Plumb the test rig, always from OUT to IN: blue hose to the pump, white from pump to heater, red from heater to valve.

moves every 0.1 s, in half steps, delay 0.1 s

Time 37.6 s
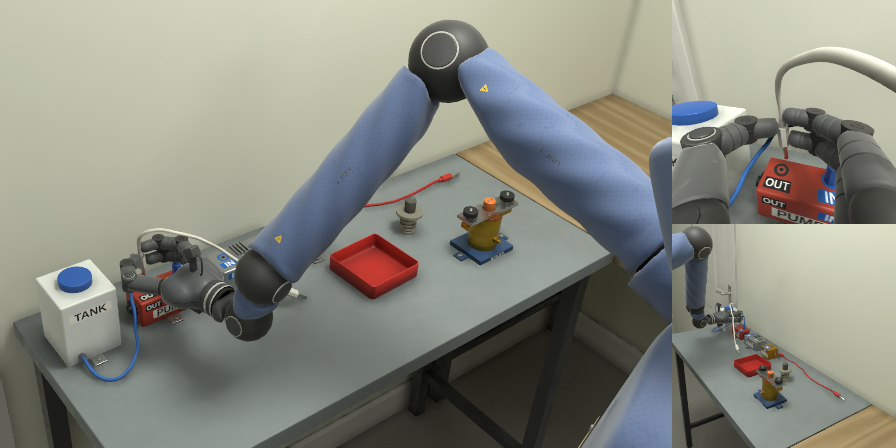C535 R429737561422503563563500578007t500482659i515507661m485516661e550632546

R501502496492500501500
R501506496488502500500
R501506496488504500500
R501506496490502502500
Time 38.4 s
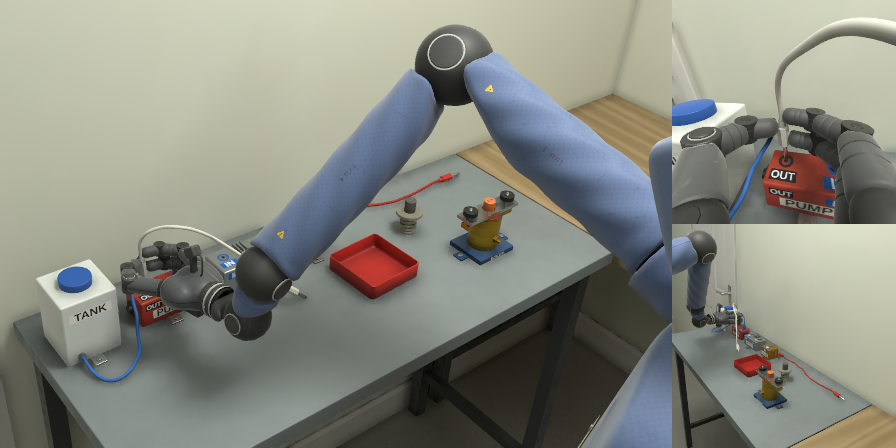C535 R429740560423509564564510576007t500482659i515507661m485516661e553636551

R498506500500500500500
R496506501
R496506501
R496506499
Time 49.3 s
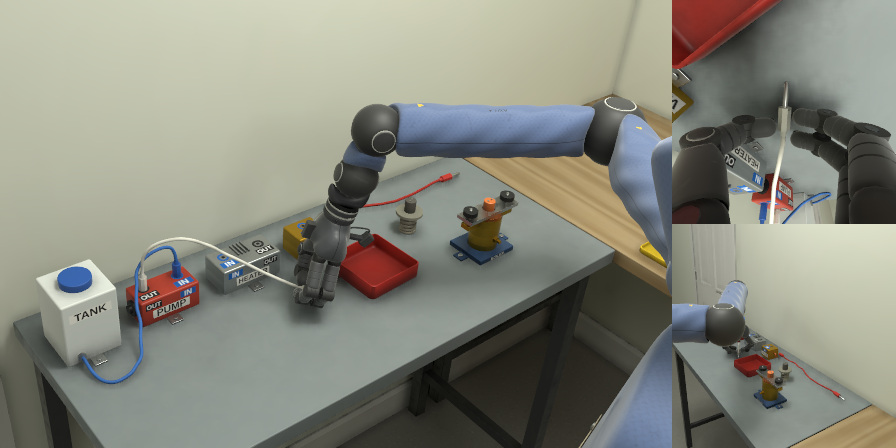C535 R501765575469595494519500402016t500480659i515518660m485518660e634681593

Rt500503500i500495500m500495500
Rt500499500i500499500m500495500
Ri500501500m500494500
Rt500499499m500494499
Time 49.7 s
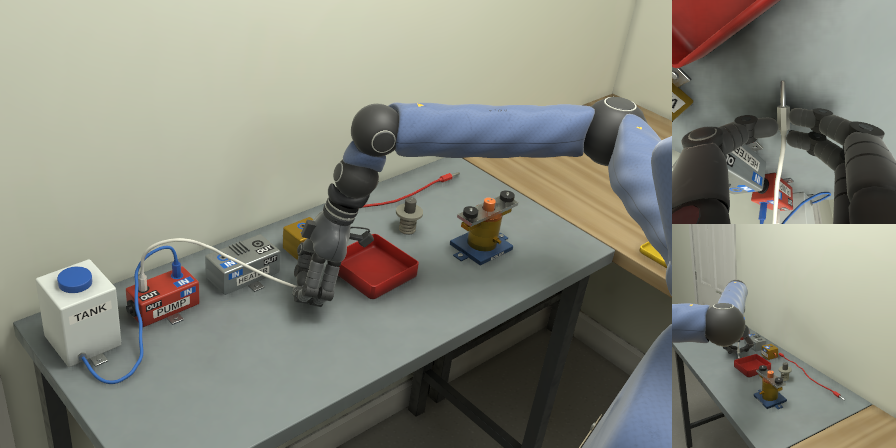C535 R501765574469595494519500402010t500481660i515515661m485514661e634681593

Rm500494499
Rm500494499
Rm500494499
Rt500505498i500497498m500498498
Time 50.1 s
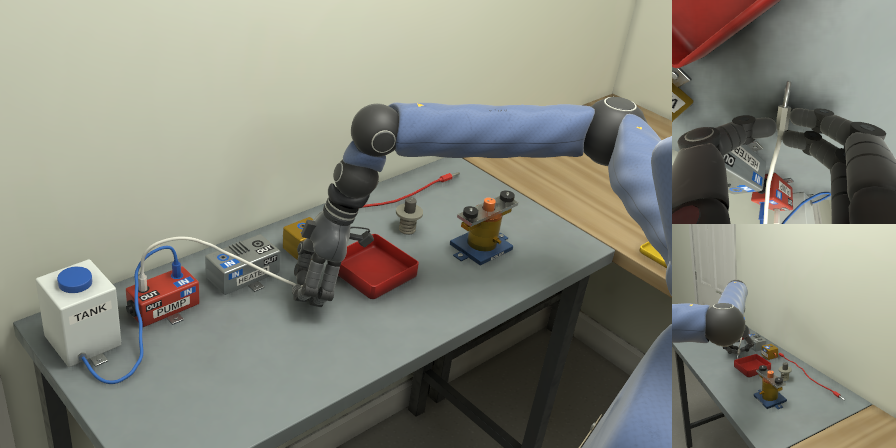C535 R501765574469595494520500402010t500479659i515516661m485508661e634681593

Rt500509496i500494497m500496496
Rt500511495i500492496m500494495
hold
hold
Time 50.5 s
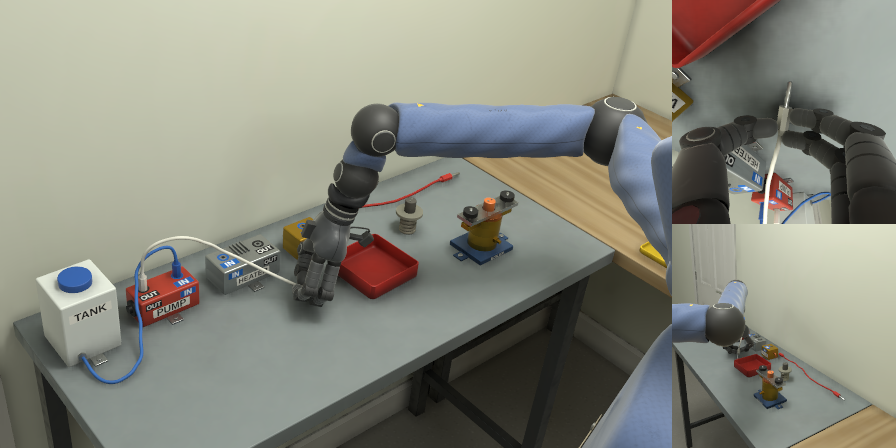C535 R501765574469595494520500402007t500482658i515515660m485508660e634681593

hold
hold
hold
hold
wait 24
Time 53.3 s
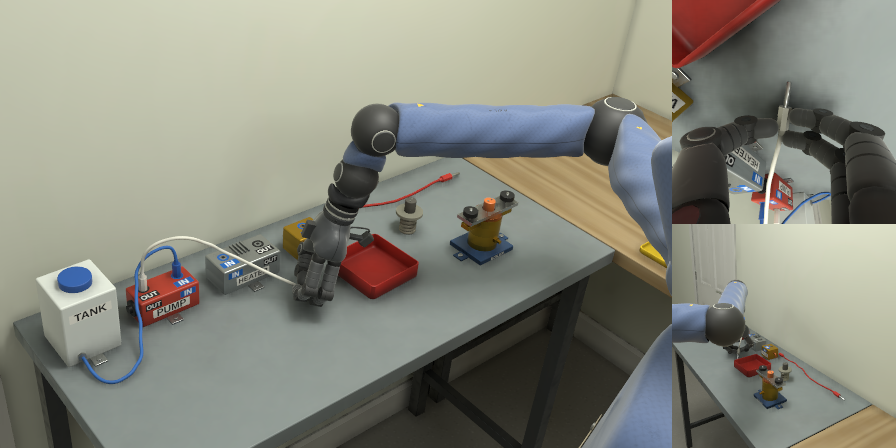C535 R501765574469595494519500402007t500482658i515515660m485508660e634681593

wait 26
R500484498500504502500e508456501
R498470498503508508500
R491450497506514513500
R485446497509518519500
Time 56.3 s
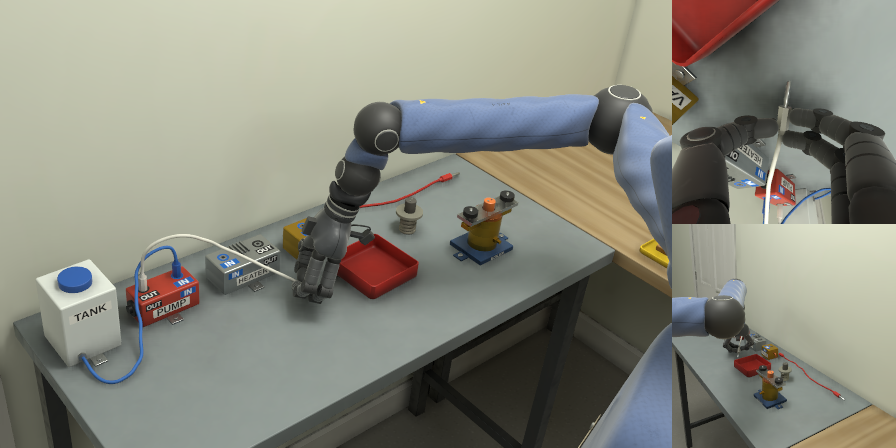C535 R501761574466594497515502401007t500482658i515515660m485508660e637674593

R473446499510522523500
R465456500510524525500
R457464499513524526500
R457472499513524526500
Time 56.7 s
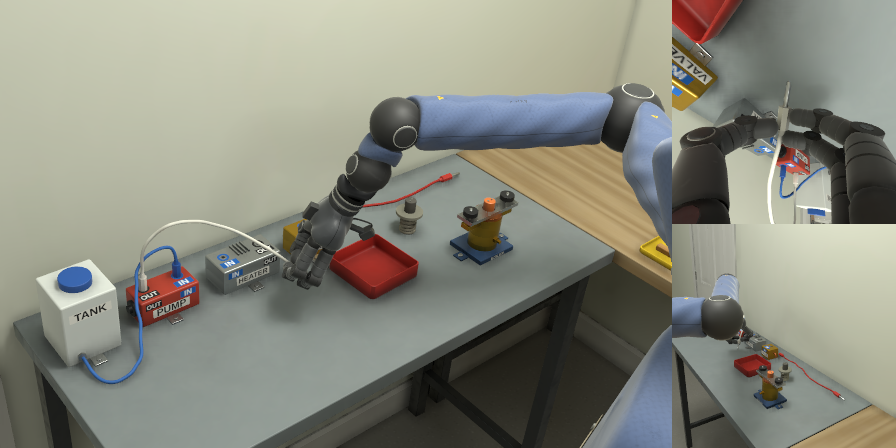C535 R494751575451587511498511401007t500482658i515515660m485508660e640675593

R457476499513522526500
R462480501511522528500e502520502
R466482502511522528500
R468484502511522528500
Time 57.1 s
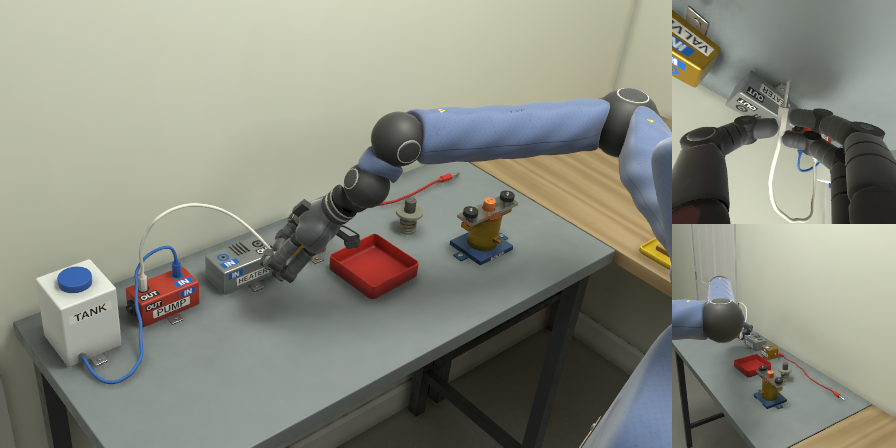C535 R485746577439574527478517404007t500482658i515515660m485508660e638678593

R470484501511522528500
R474482501513522528500
R476480500513520530500
R478480502511520530500
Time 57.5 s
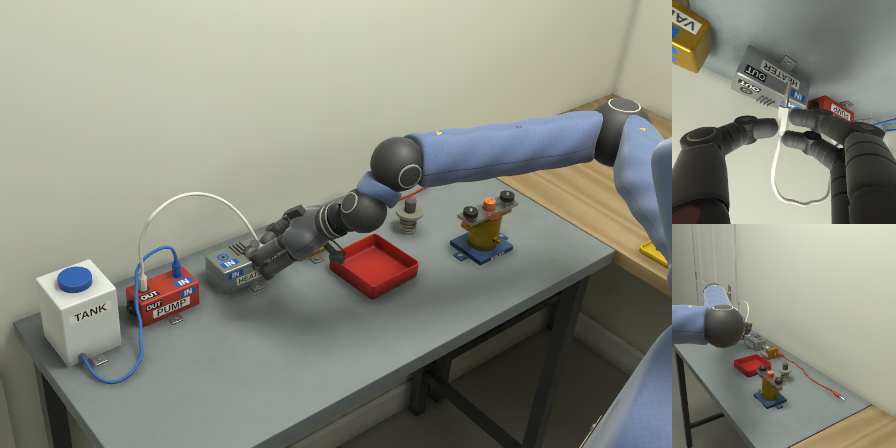C535 R478742578431558543460518410007t500482658i515515660m485508660e636684593

R480478502511522528500
R478474500511522528500e486528499
R475470498509524529500e475520498
R476468500509524529500
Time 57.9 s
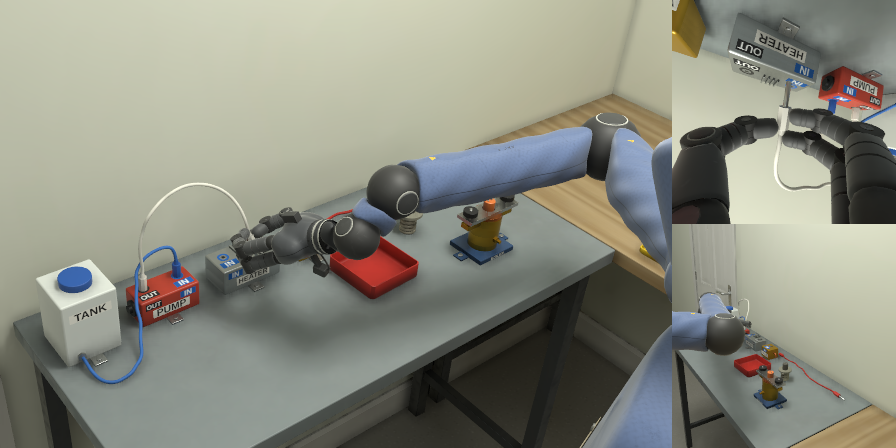C535 R474738579428542556445515418007t500482658i515515660m485508660e633689593

R470468505509524527500
R466470514507524525500
R461480523506522523500
R462490529505518519500
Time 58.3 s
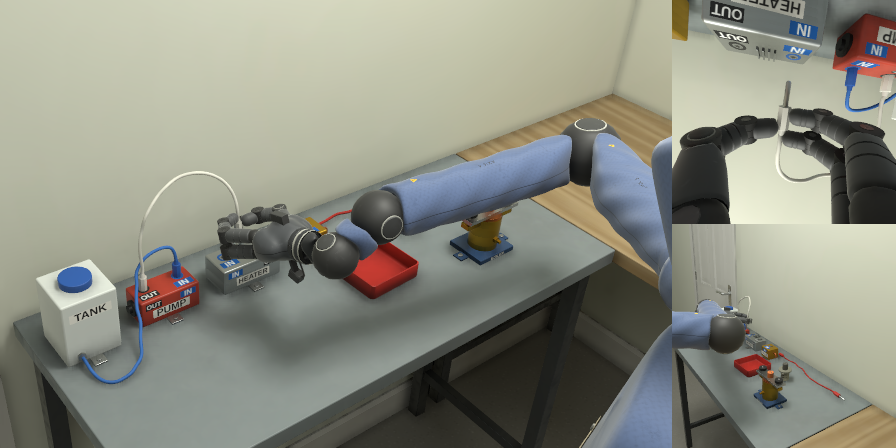C535 R467731582434524572427505432007t500482658i515515660m485508660e620687591

R470494526505512515500
R481498518504506509500
R491498508
R498498500
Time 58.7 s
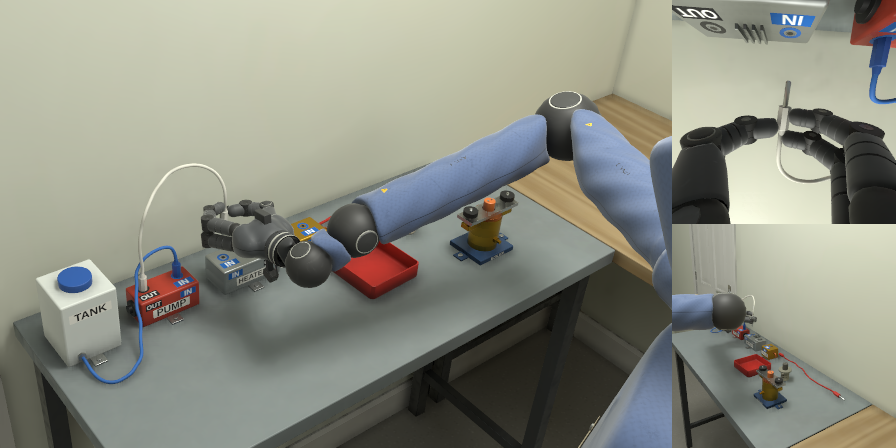C535 R462731588438515577422500438007t500482658i515514660m485508660e612677590

hold
hold
hold
R499498496
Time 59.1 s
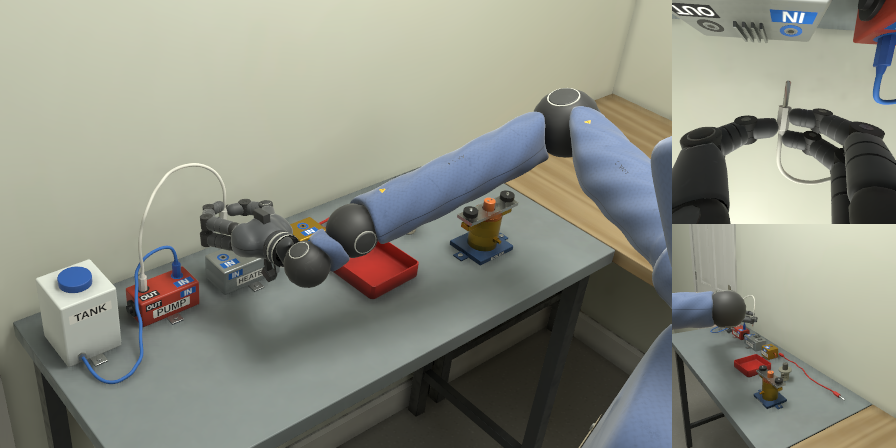C535 R462731588438515577422500438007t500482658i515514660m485508660e612676590

R499504496502500500500
R501508496
R501508496502500502500
R501508496502500502500
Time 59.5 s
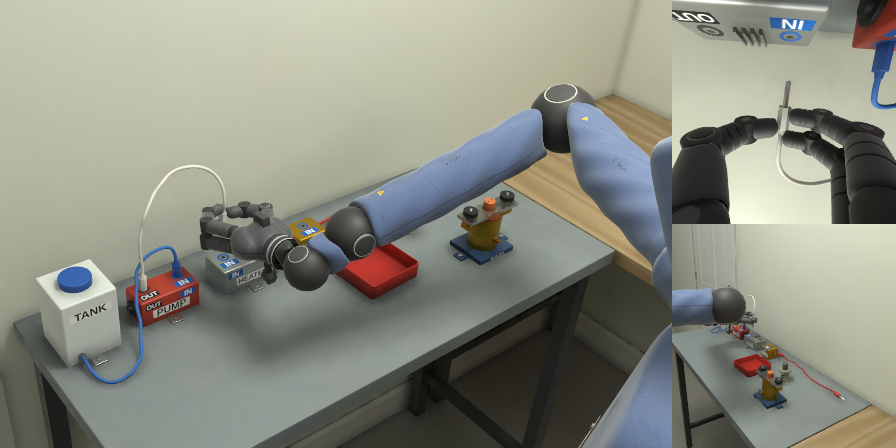C535 R462733588438515577422501438007t500482658i515514660m485508660e611674589

R499506496
R501510496502502500500
R502508498
R502508498502500500500
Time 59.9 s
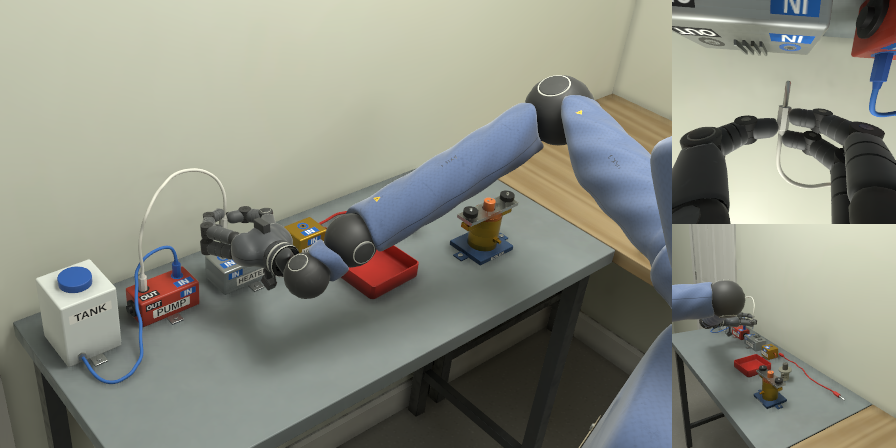C535 R462735588439513578422501438007t500482658i515514660m485508660e607670588

R501508496502500500500
R501508496502500500500
R499508496502500500500
R499508496
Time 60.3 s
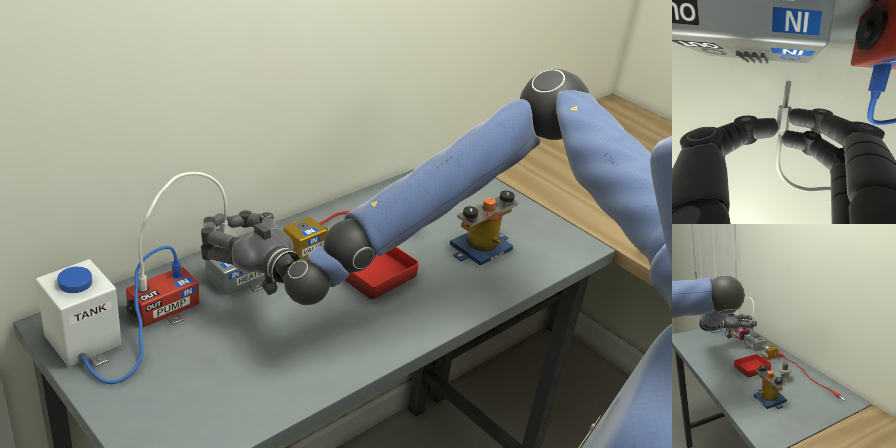C535 R462738588438512578422502438007t500482658i515514660m485508660e604665587

R499508496
R502510498
R502508498
R499508496
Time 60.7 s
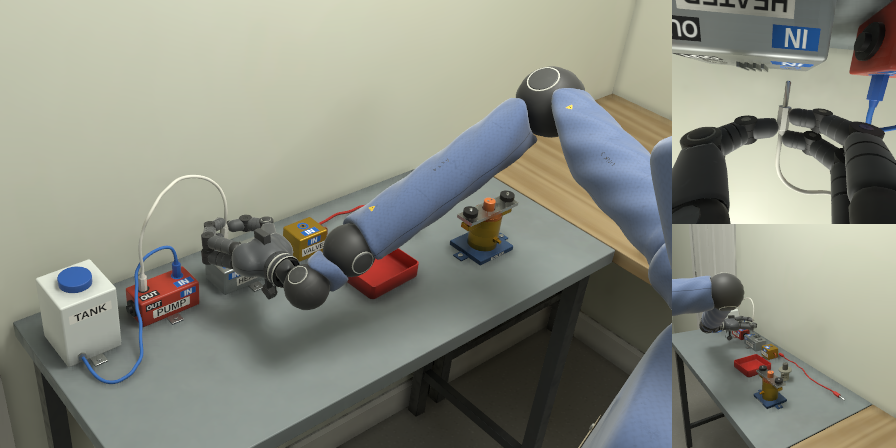C535 R462740588438512578422502438007t500482658i515514660m485508660e602665586

R499508496
R499508496
R500506498
R500506498
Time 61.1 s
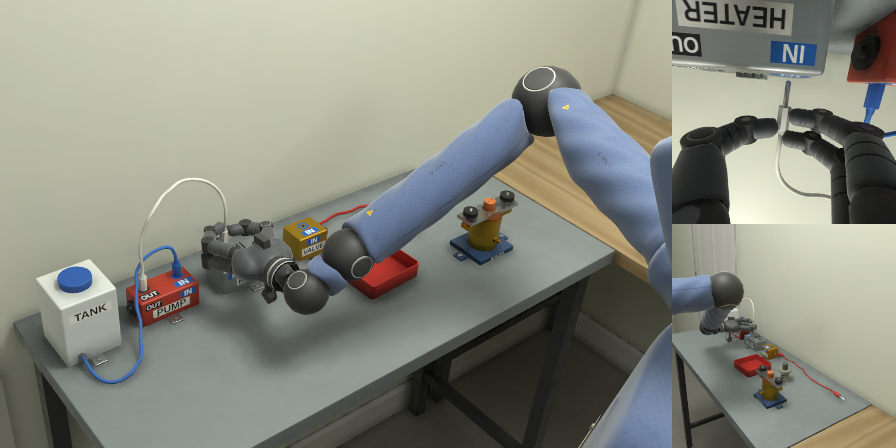C535 R462742588438512578422502438007t500482658i515514660m485508660e600664586

R502506498
R502506498
R499506496
R499506496
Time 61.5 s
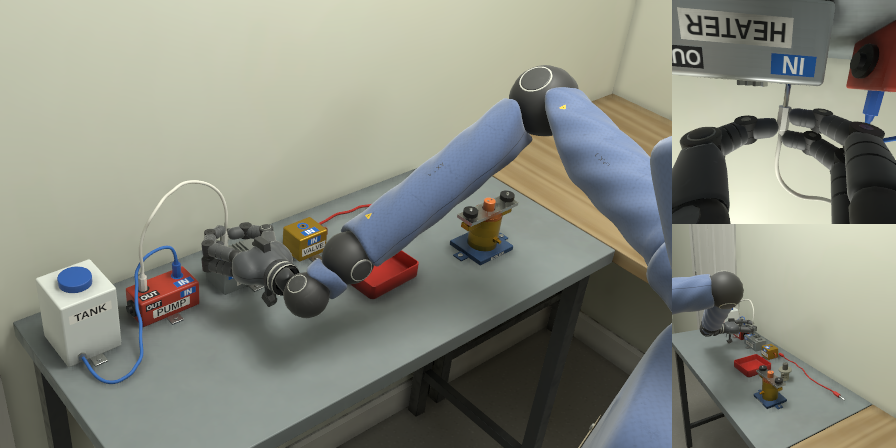C535 R462744588439512578422502438007t500482658i515514660m485508660e599664585

R499508496
R499506496
R499508496
R499508496
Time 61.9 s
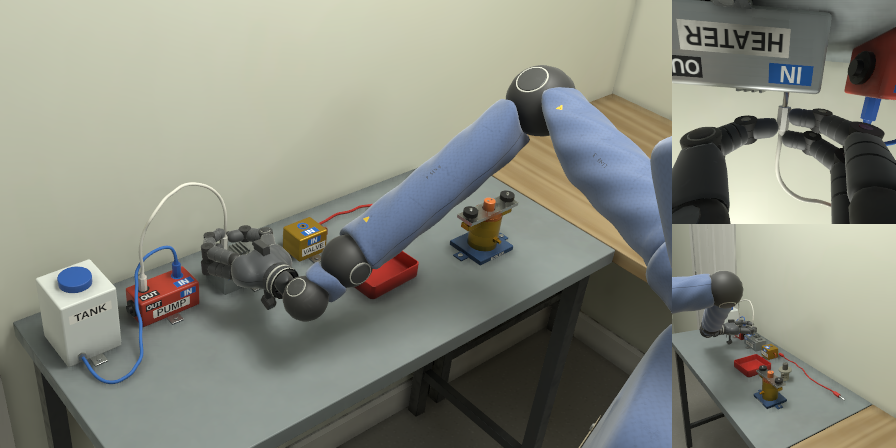C535 R462746588439512578422502438007t500482658i515514660m485508660e598664585

hold
R500498498
hold
hold
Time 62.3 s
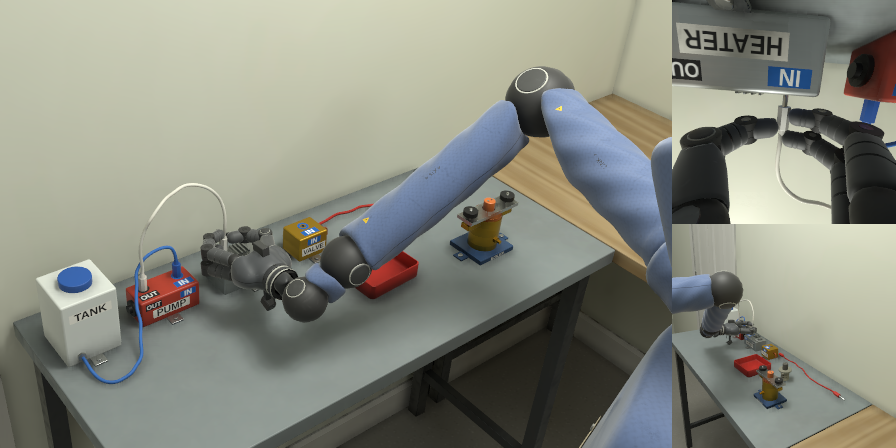C535 R462746588439512578422502438007t500482658i515514660m485508660e598665585

hold
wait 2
R501508496t500511494i500491496m500490495
R502520498502500502500t500518489i500486492m500485491
R502526498t500523485i500482490m500481488
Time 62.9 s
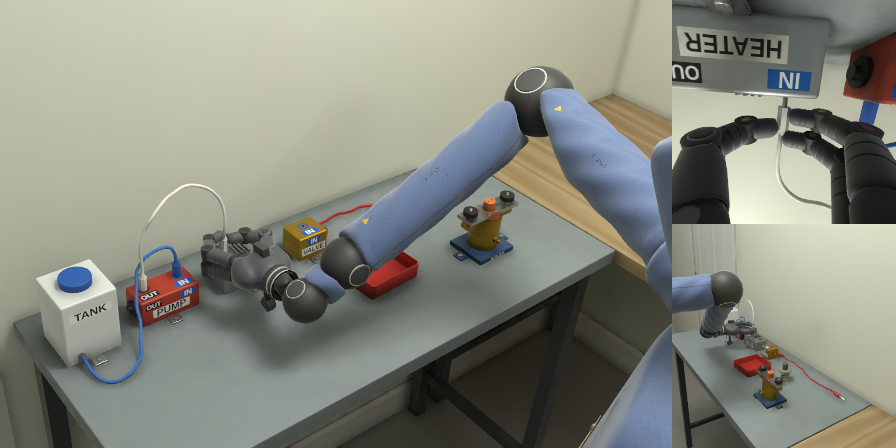C535 R462748587438511578422502438006t500483658i515514660m485508660e595663584

R502526498t500523485i500481489m500480487
R502532500
R502532500m500479487
R502532500i500480488
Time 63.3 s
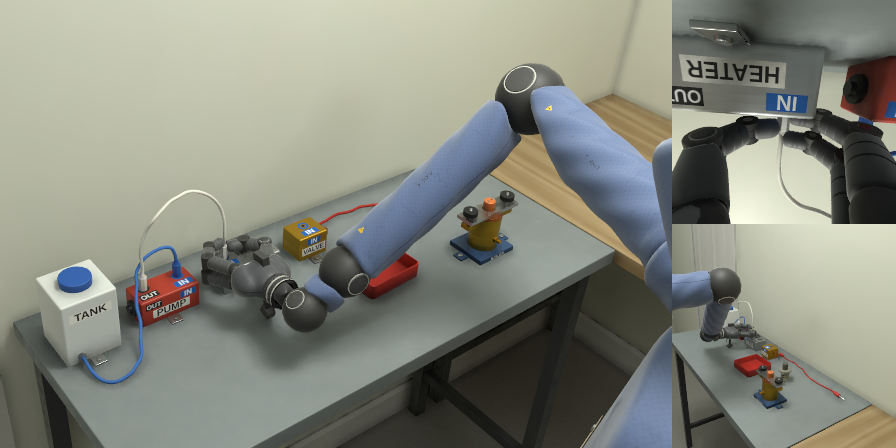C535 R462751587438510578422502438005t500484658i515514660m485509660e592662582

R502538500
R502532500
R502520500
R504510499
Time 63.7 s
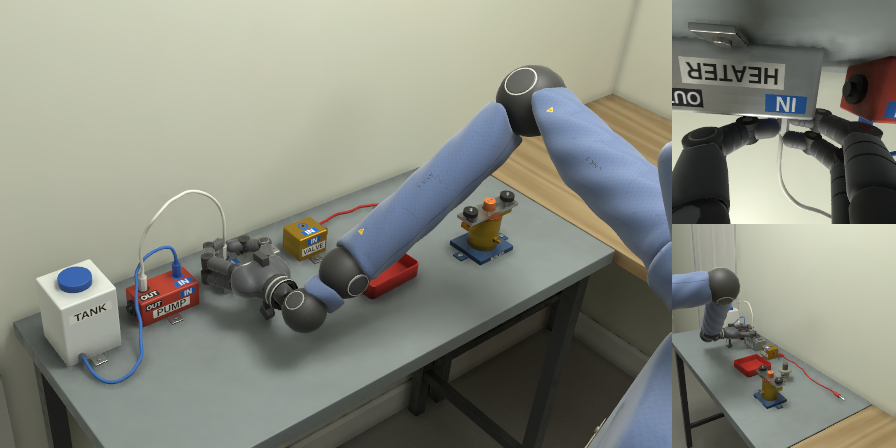C535 R462751587439511578421501438005t500484658i515514660m485509660e592663582

R504502499
R502500500
hold
hold
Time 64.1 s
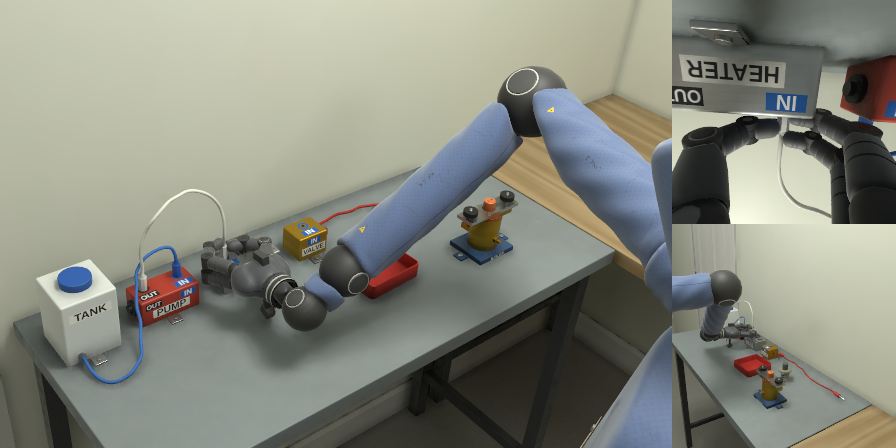C535 R462751587438511578422502438005t500484658i515514660m485509660e593664583

R502496498t500520487i500483490m500482489
R503490495t500509494i500493495m500495495
R512486486502498498500t500496499i500505499m500509499
R524480477499498496500t500492501i500509500m500514500
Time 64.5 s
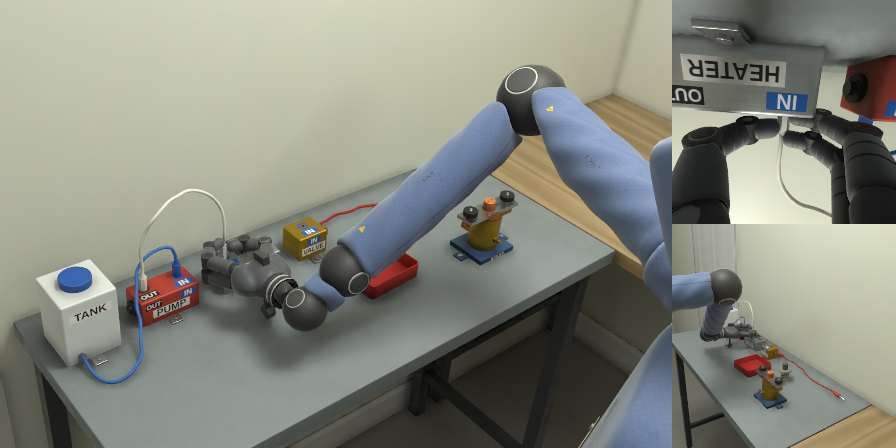C535 R462750587438511578422502437007t500484657i515515660m485511660e594662583

R550468473498494490500t500490502i500510500m500514500
R572462483497490484500t500493502i500507501m500509501
R574460507497486480500t500498500i500502500m500503500e634496533
R564466529494484477500e646514531
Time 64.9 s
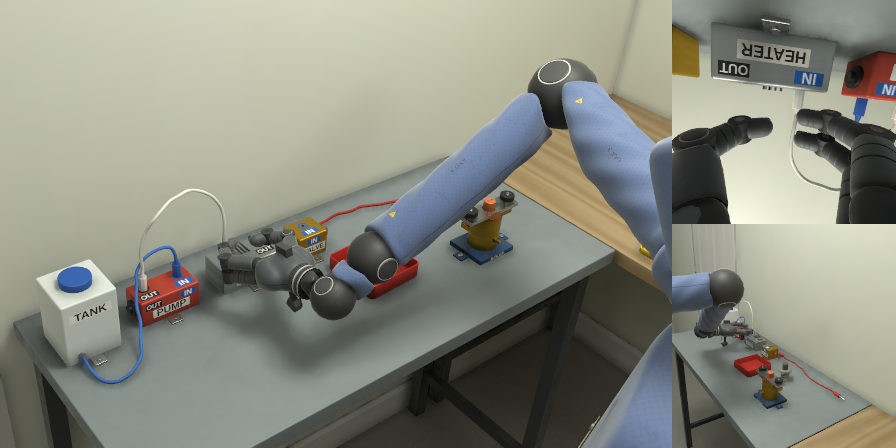C535 R476744584435520573427509432027t500475659i515524660m485524660e615662589

R559468548493484475500e646510521
R562466564495482470500e640492512
R566466574494480468500e636470500
R569470577492478469500e627466494
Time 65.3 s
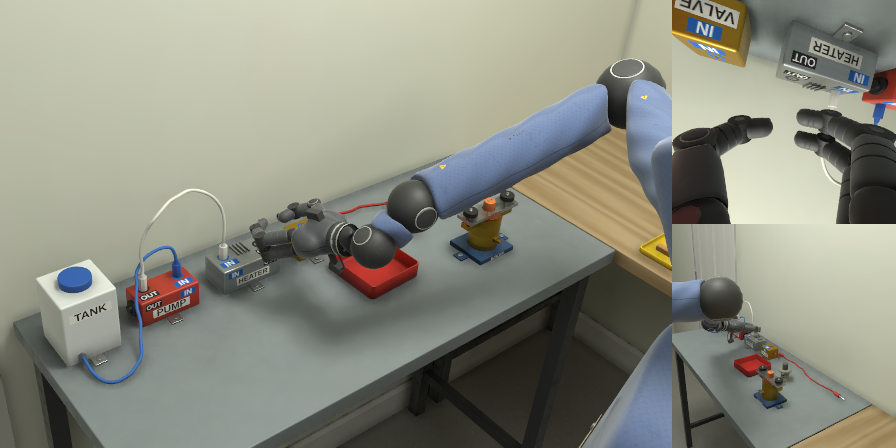C535 R489738597431536563439520423026t500475658i515524660m485524660e644660592

R571476579492478469500e614466488
R573478580494478468500e603470484
R575482578494478468500e593480484
R576488574492478469500e582486483
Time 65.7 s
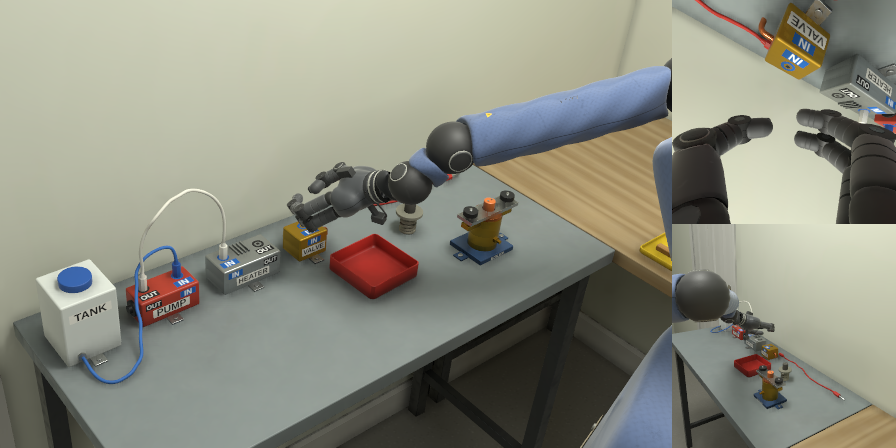C535 R504735614433554550458528414026t500475658i515524660m485524660e667654589

R578490572492476469500e570488483
R581496569495476470500e560492483
R583500569495476470500e546492486
R585504566495476470500e532488488
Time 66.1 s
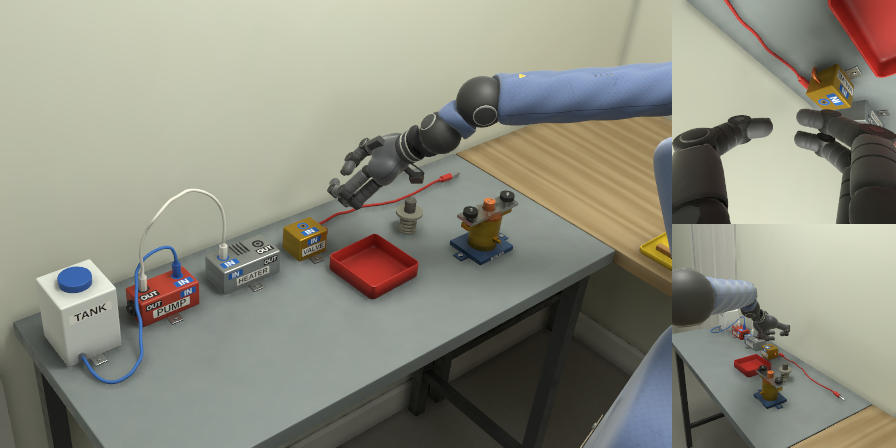C535 R520734628437568537478531407026t500475658i515524660m485524660e679652586

R583506567495476470500
R583508567494478468500
R583512567494478468500
R579514567496478468500
